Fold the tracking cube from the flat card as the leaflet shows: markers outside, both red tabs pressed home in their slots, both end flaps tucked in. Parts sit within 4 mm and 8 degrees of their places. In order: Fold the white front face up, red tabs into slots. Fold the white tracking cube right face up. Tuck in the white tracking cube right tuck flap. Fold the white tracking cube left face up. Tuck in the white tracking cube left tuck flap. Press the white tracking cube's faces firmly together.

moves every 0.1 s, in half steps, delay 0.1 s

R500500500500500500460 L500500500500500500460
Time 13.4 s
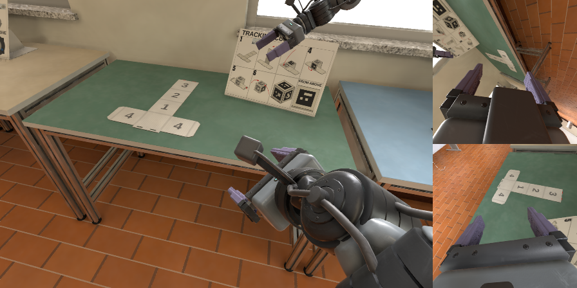C541 R542568451419556484478496598094e633461454 L520577318480561577427543447094e570536198

R494502488501498498460 L492502494498498499460
R485504468504496495460 L477504484494494498460
R468506437506492492460 L460506474489490494500
R453510407510486487460 L449508465486486492460
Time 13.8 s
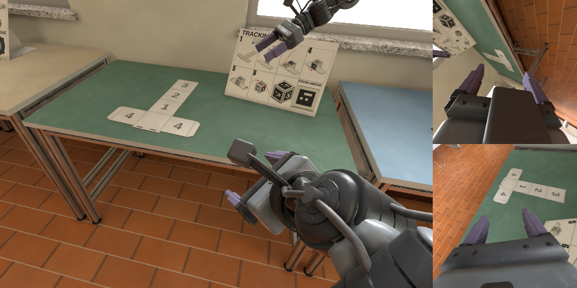C541 R538568444421559483475495597058e632462455 L516578314479565573430543442073e568535197

R442514389509484485460 L436510458483482492460
R441514383511482483460 L429510452482480491460
R441512380511480483471 L421512446479476491460
R441512380509480485500 L417512443477474490460
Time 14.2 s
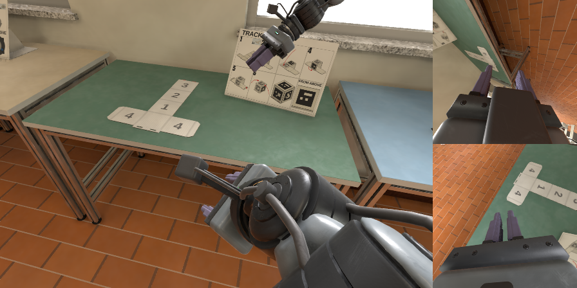C541 R525572418432570478461491592001e627475457 L500580304473575560444538426043e559533198

R443512382508480483500 L420512443479474491460
R441512383508480483500 L420512443479474491472
R441514383508480483500e397606476 L420512443478474493500
R441514380508480483500 L417510443479474494500
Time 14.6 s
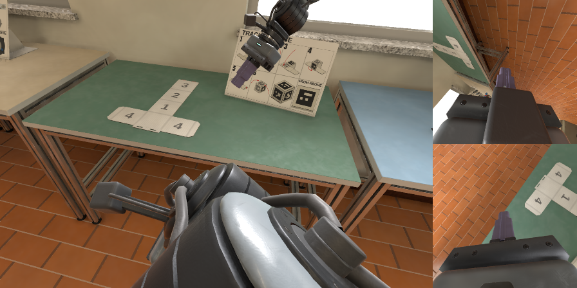C541 R512575391445579473446491584000e609499454 L482583291468586540462528412000e548531203

R441512380509480485500 L417510443481474495500
R443512382507480485500 L419510442480474497500
R444512383505478484500 L422510444480472497500
R444514383505478484500 L423508445480472500500e459494536
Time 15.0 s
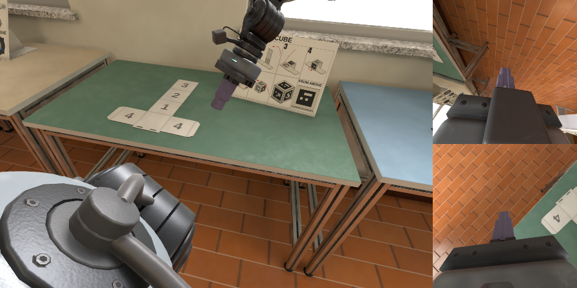C541 R497578362461587469431494572000e580515439 L461586277464592517485513402000e538528209

R441512383505478487500 L431508449482476501500e466494534
R445510386505480487500 L439508455484478501500
R457508406504484488500 L450506463487482500500
R470506434502488491500 L461504472490486500500
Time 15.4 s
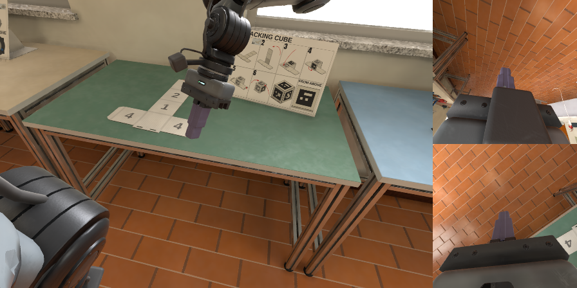C541 R487579340473591468422498562000e555517418 L449587268463593503499503400000e531526216

R484504465501492496500 L480502484494492501500
L494500495
hold
R502500501
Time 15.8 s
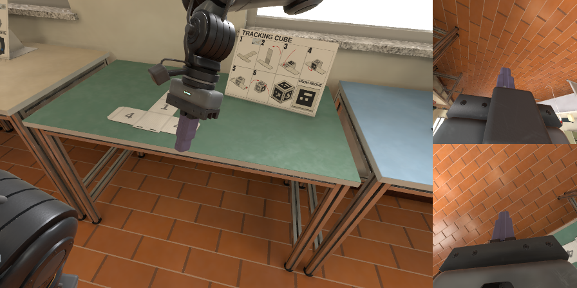C541 R485580336476591467419500559000e551517413 L447587266463593499503500400000e529525217

hold
B500500497
B500499490
B500497480
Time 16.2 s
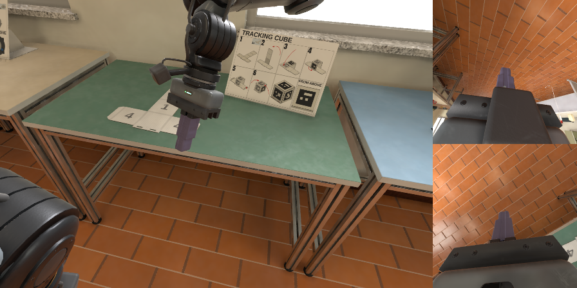C541 R485580337475591468420500560000e553517414 L446587268462593500502500400000e528525218

B500495470
B500494461
B500493453
B501492446
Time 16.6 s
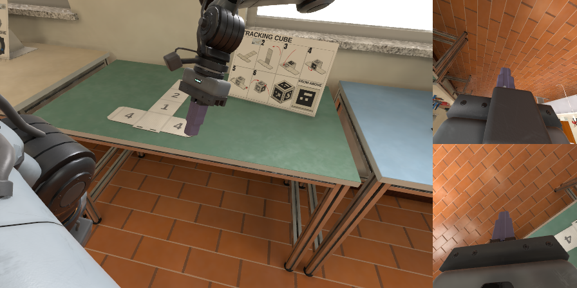C541 R491580357471591471429500571000e566517422 L442587294463593505488500401000e519525231

R500500500 B502491439
B502490433
B502489428
B502488425
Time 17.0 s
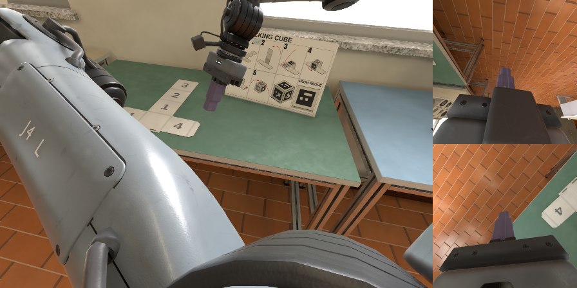C541 R501580382466591477444500583000e590517433 L442587329464593512470500405000e504525256

B502488423
B502489422
B502489422
B502489424
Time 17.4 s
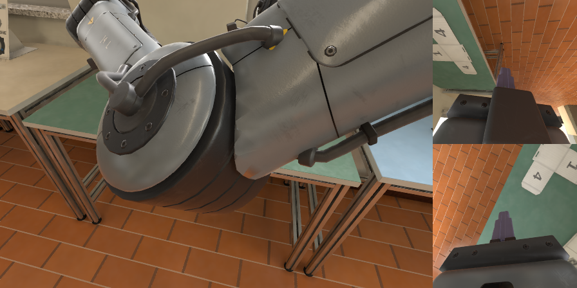C541 R523580412462591486465500594000e621517440 L452587374468593520448500415000e495525288

B502489428
B502489432
B501490437
B501492443
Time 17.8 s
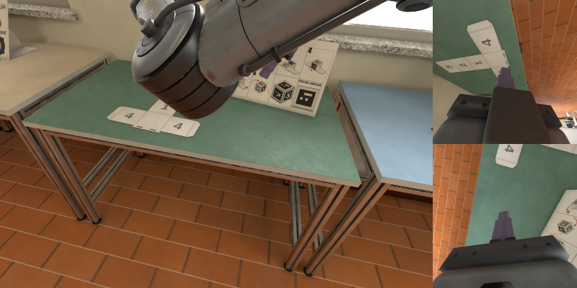C541 R547580433460591495486500599000e649517439 L470587411473593526431500428000e493525318

B501493450
B502494458
B501495467
B501497477
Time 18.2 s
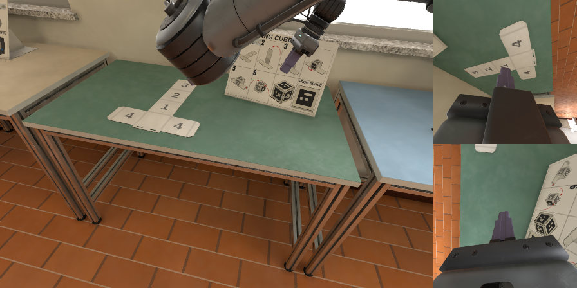C541 R565580444459591500500500600000e666517435 L486587433477593530421500439000e495526336

B501498487
hold
hold
hold
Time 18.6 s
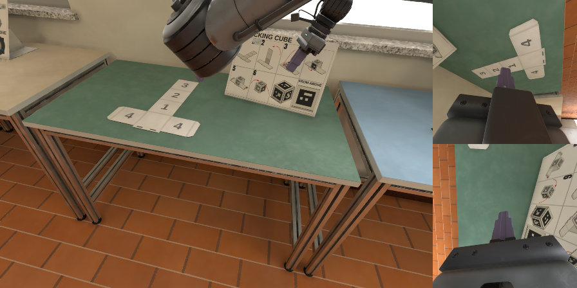C541 R567580444459591501502500600000e668517435 L488587435478593530420500440000e496525339

hold
hold
R500502500 L500502500
R500512500e500512500 L500512500e500512500
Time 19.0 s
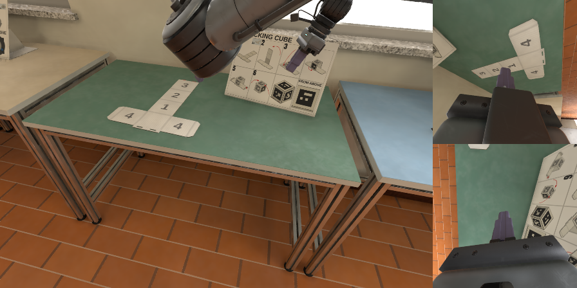C541 R567580444459591501502500600000e668517435 L488588435478593530420500440000e496526339

R500528500e500528500 L500528500e500528500
R501540498e500540500 L501542498e500540500
R501550498e501544498 L501550498e501544498
R500552500e501544498 L500550500e501542498
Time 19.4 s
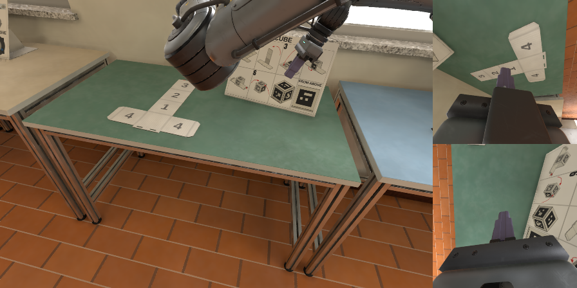C541 R567589444459591501502500600000e668525434 L488596435478593530420500440000e496533339

R500542500e500542500 L500542500e500540500
R500538500e500542500 L500540500e500540500
R500540500e500540500 L499538502e500540500
R500540500e500540500 L500538500e500540500
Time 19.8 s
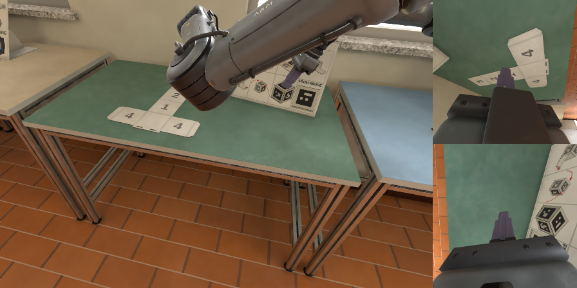C541 R567598444459591501502500600000e668534434 L488606435478593530420500440000e496543339

R500530500e500536503 L500530500e499538502
R500516500e500524503 L500516500e499526502
hold
hold
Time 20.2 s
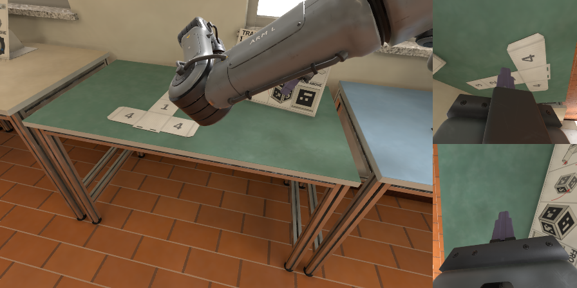C541 R567603444459591501502500600000e668539435 L488610435478593530420500440000e496548339

hold
hold
L494516508
L487530520
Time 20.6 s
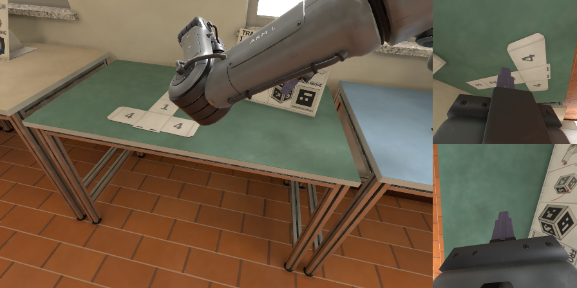C541 R567603444459591501502500600000e668539435 L486612436478593530420500440000e496548339

L481544531
L475556539500498500500
L474564540
L474562540
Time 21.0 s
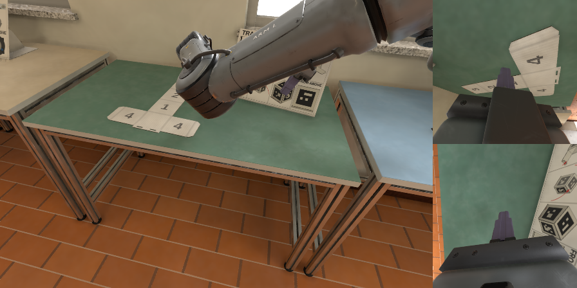C541 R567603444459591501502500600000e668539435 L482623444478593529421500439000e499548347

L477556530
L482546519
L489530507
L494516495
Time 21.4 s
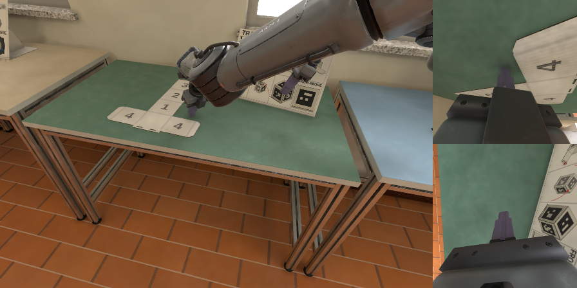C541 R567603444459591501502500600000e668539435 L478633448477593529421500439000e504547354

L493506479
L487506462
L477506444
L469506435
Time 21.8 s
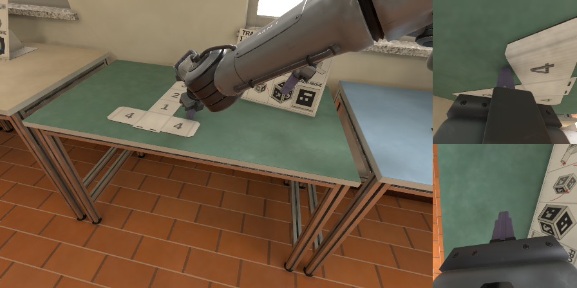C541 R567602445459591501502500600000e668539435 L476633442478593531421501439000e500548347

L465506435
L461506436
L458506437
L455506437
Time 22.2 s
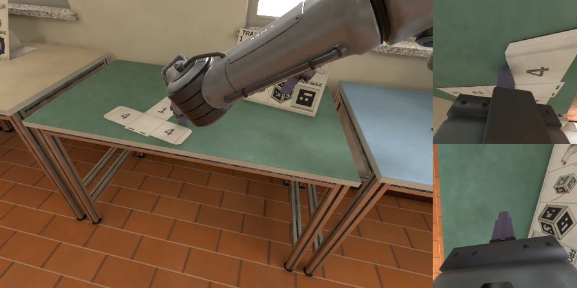C541 R567603445459591501502500600000e668539435 L467633429478592531421501439000e494547335

L453506440
L450506441
L447506444
L442506444
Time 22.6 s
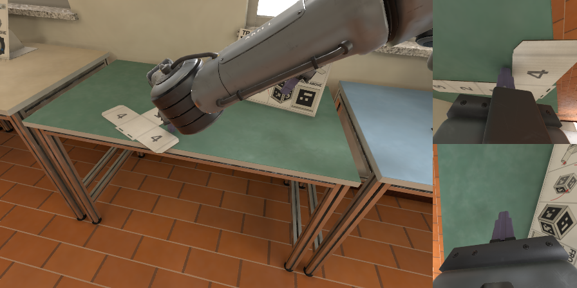C541 R567603445459591501502500600000e668539435 L458633418478593531421502439000e490545327

L438506446e490494474
L443502456
L464484472
L488468493
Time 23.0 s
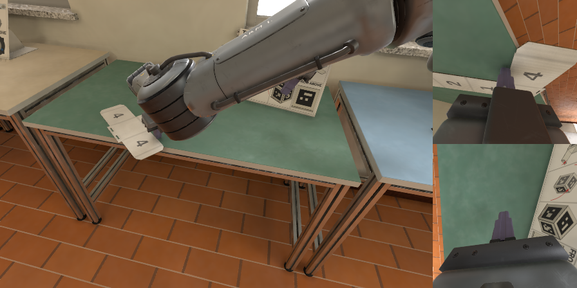C541 R567603444459591501502500600000e668540435 L448631410478593530421501439000e487543322

L504472505
hold
hold
hold
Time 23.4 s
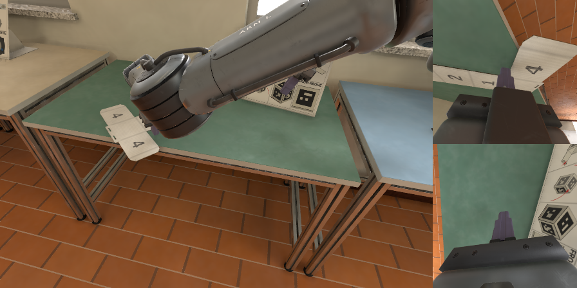C541 R567603444459591501502500600000e668540435 L449628411477593530421500439000e486541322

hold
hold
L502494494509490502526
L501488486520478503500
L499482472533466503500
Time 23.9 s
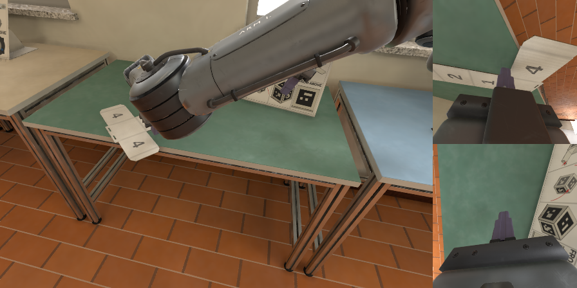C541 R567602445459591501502500600000e668540435 L449627410475591533424503435000e486541316

L500476464546458503500
L504476460556454500500
L504480460561454497500
L504488460563458494500
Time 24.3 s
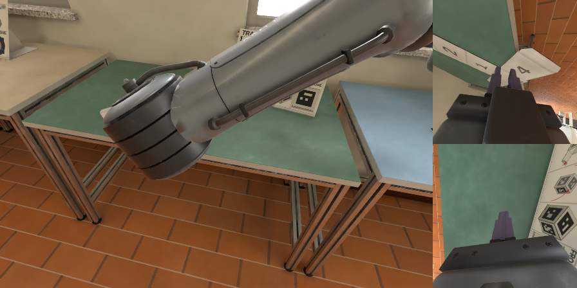C541 R567603444459591501502500600000e668540435 L450623402460575552449529419026e487538293

L504496460566462490500
L503502457567466489500
L503510454570468489500
L504518452572472485500
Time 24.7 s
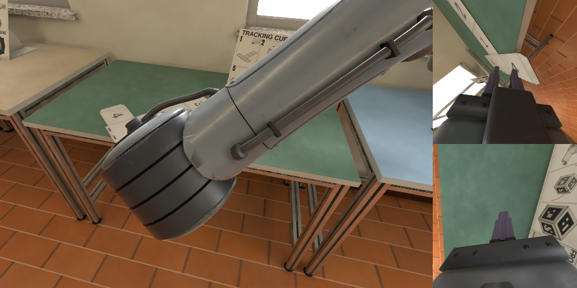C541 R567603444459591501502500600000e668540435 L450622392446544572478575438026e496545282

L505524451572478483500
L504530452571484484500
L504534455568490484500
L509532466551494487500
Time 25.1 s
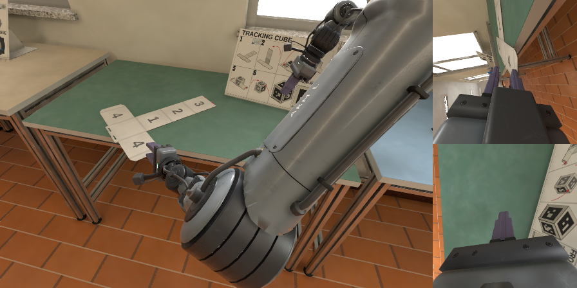C541 R567603444459591501502500600000e668540435 L451627382441514579494597478026e515563283

L507524478533498490500
L500512490518500496500
L500504497
hold
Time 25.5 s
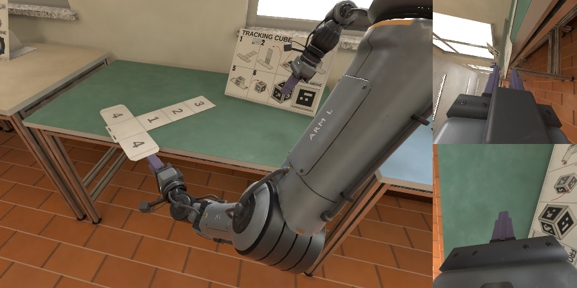C541 R567603444459591501502500600000e668540435 L452631378440500580500600500026e522569289

hold
L493508509
L484514523
L476512537
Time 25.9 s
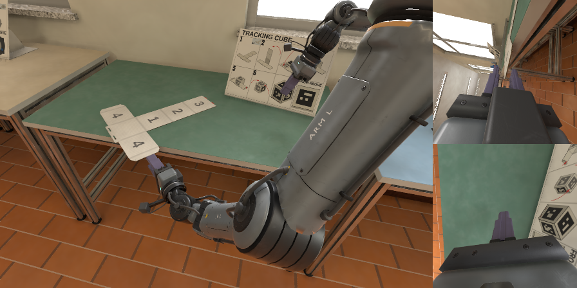C541 R567603444459591501502500600000e668540435 L451633380440500580500600500026e522570292

L471510541
L474506533
L484502520
L493502509
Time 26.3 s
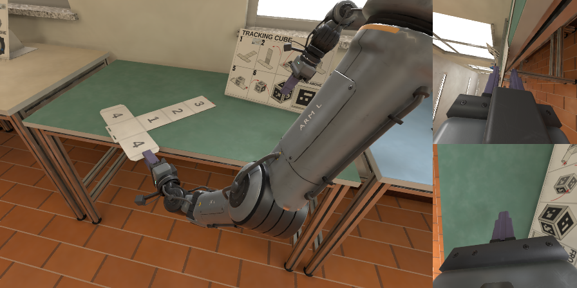C541 R567603444459591501502500600000e668540435 L446634388440500580499600500026e521572302

hold
hold
L500500500500500500474
hold
hold
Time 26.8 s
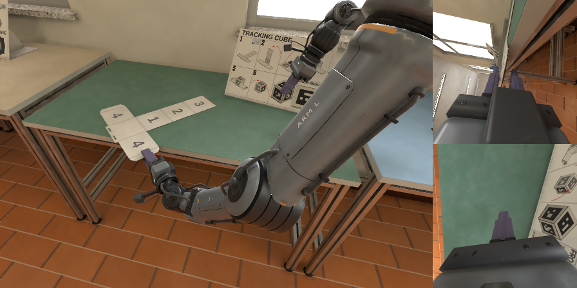C541 R567603444459591501502500600000e668540435 L445634388440500580500600500026e521572303

hold
hold
hold
L501502498
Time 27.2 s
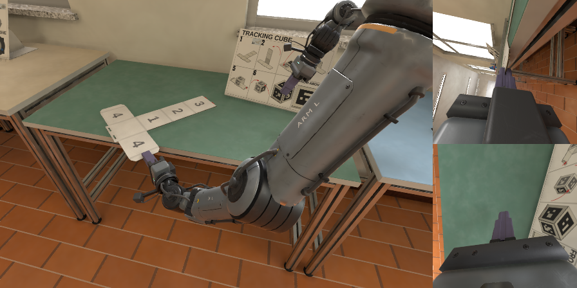C541 R567603444459591501502500600000e668540435 L445634388440499580500600500002e521572303

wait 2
L509502495498504499500
L521502489498510499500
L538502481500520500500
L551502474499528502500
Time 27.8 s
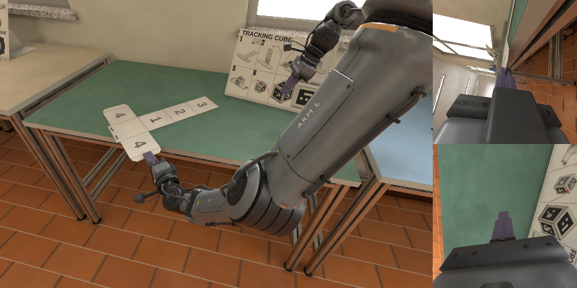C541 R567603444459591501502500600000e668540435 L448634387445500583500600500002e520570298

L560502468499534502500
L566502468500538500500
L566502468500538500500
L567500466500538500500
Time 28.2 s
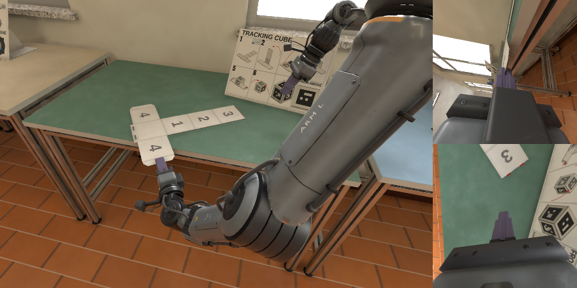C541 R567603444459591501502500600000e668540435 L462634380468500595500600500002e517566289

L567500466500536500500
L567500466499536502500
L565500465499538502500
L565500462500538500500
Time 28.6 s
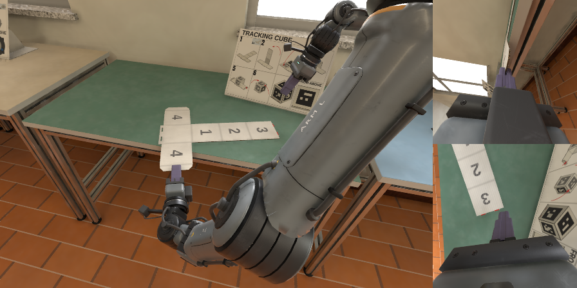C541 R567603444459591501502500600000e668540435 L478634371499500600500600500002e514562283

L567500463500536500500
L567500463500536500500
L561500464500534500500
L555500469500530500500
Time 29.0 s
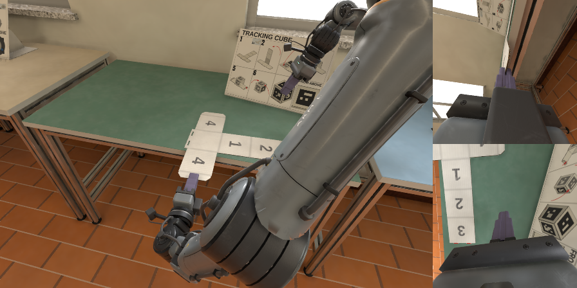C541 R567603444459591501502500600000e668540435 L491634364523500597500600500002e511559281

L540498478500524500500
L525498487500516500524
L512500494
hold
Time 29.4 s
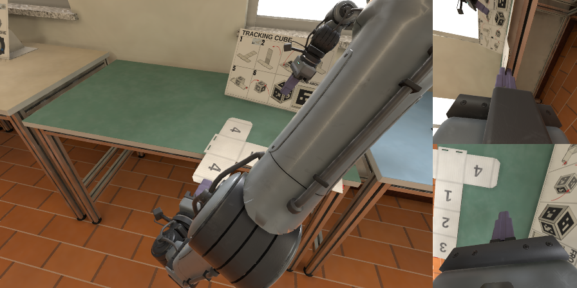C541 R567603444459591501502500600000e668540435 L499634360538500593500600500002e509557281

hold
hold
hold
hold
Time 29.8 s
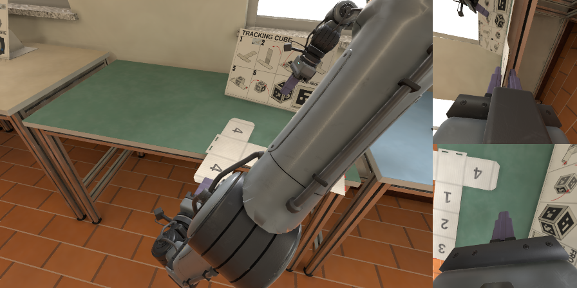C541 R567603444459591501502500600000e668540435 L499634359538500593500600500026e509557281

hold
L498500496
L492500478
L484500462
L480500454
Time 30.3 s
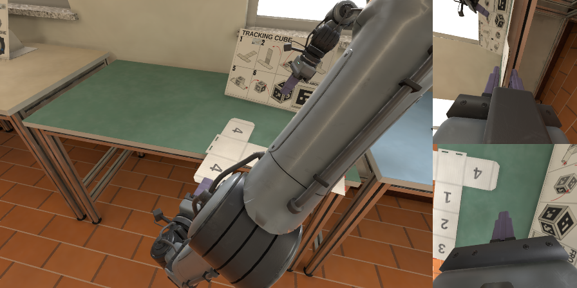C541 R567603444459591501502500600000e668540435 L497634355538501593500600499026e510557279

L483500456
L491500473
hold
hold
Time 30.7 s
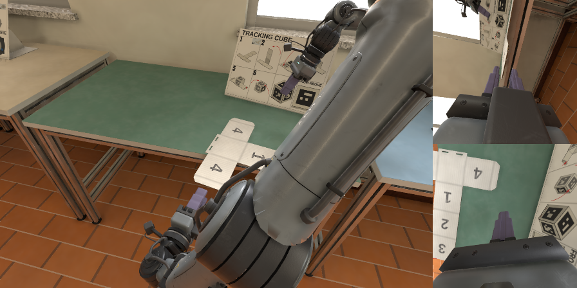C541 R567603444459591501502500600000e668540435 L495634349538501593500600499026e511557278

hold
R500498500 L500498500
R500490500e500490500 L500490500e502492504
R500478500e500478500 L500478500e502480504
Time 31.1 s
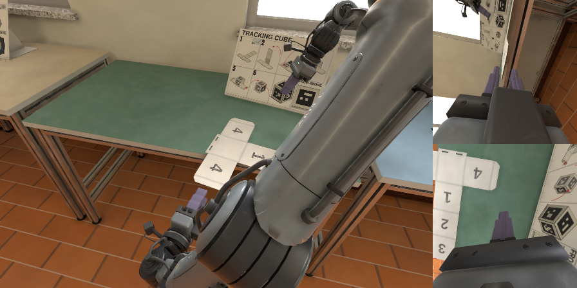C541 R567602444459591501502500600000e668539435 L495633349538500593500600500026e511557278

R499474502e500472500 L499474502e502474504
R500482500e500480500 L499480502e502480501
Le500492500
hold
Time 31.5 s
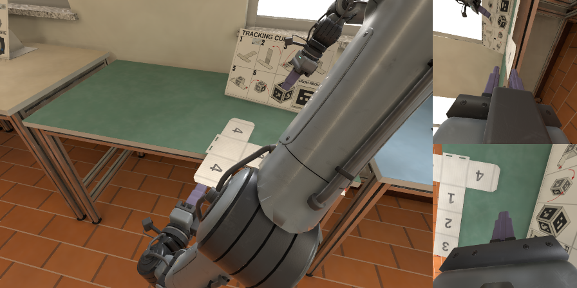C541 R567598444459591501502500600000e668534435 L495629349538500593500600500026e511553278

hold
L500500500
hold
R500498500 B500500503
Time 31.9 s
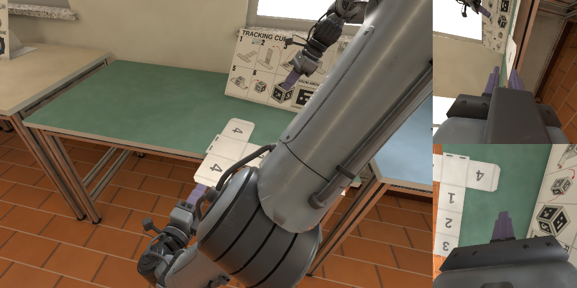C541 R567598444459591501502500600000e668535435 L495629349538500593500600500026e511553278

B501501513
B502502529
B502503545
B503503557
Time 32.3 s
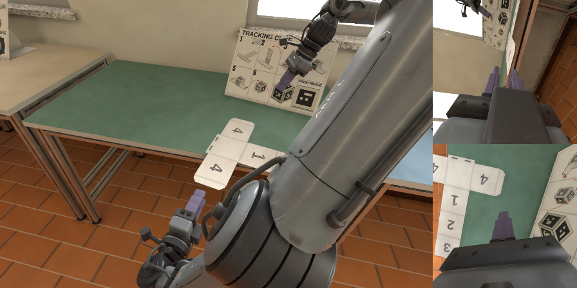C541 R556597440459591498493500600000e658534439 L493629339530500595500600500026e515553270

B504504563
B504504565
B503504563
B503503556
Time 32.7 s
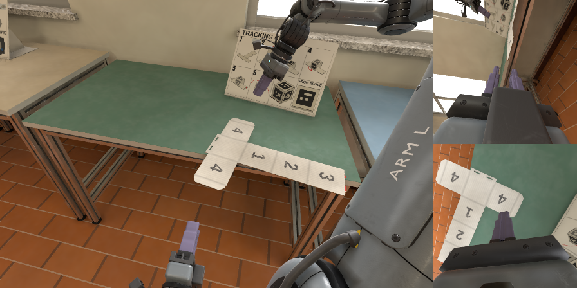C541 R533597426461591490474500596000e633534445 L491629315511501599500600499026e526553251

B502502544
B501502529
B501501512
hold
